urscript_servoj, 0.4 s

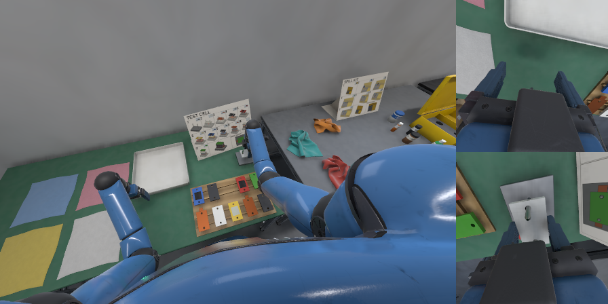R joints 10 28 67 0 -96 -96, 596 -310 874, 0 0 -100, 100 -7 0, 56. L joints 17 9 102 0 -111 -18, 465 336 908, 0 0 -100, -1 -100 0, 94. Torso joints 741. Base. Head -17 54. Camera 100 -22 1657, 55 -17 -81, -30 -95 0
servoj([0.1803, 0.4967, 1.1686, -0.0026, -1.6694, -1.6835]) # right
rq_move(104) # right
servoj([0.3047, 0.1546, 1.7797, 0.0003, -1.9323, -0.3147]) # left
rq_move(0) # left
set_torso([0.741])
set_base([0.000, 0.000, 0.0000])
set_head([-0.3015, 0.9506])

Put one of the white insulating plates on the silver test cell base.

servoj([0.1802, 0.5043, 1.0612, -0.0027, -1.5669, -1.6830]) # right
rq_move(112) # right
set_base([0.000, 0.000, 0.0001])
set_head([-0.3028, 0.9505])
